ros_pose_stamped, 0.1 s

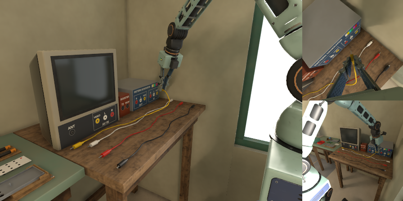R 587 -280 112, 34 -16 -93, -45 -89 -1, 12. Camera 106 510 318, 55 -78 -29, -82 -57 0
pose: {position: {x: 0.5872, y: -0.2804, z: 0.1118}, orientation: {x: 0.955, y: -0.226, z: 0.189, w: 0.040}}
gripper: {position: 0.0116}

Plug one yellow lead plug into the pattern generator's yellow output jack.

pose: {position: {x: 0.5895, y: -0.2567, z: 0.0908}, orientation: {x: 0.978, y: -0.074, z: 0.192, w: 0.010}}
gripper: {position: 0.0000}
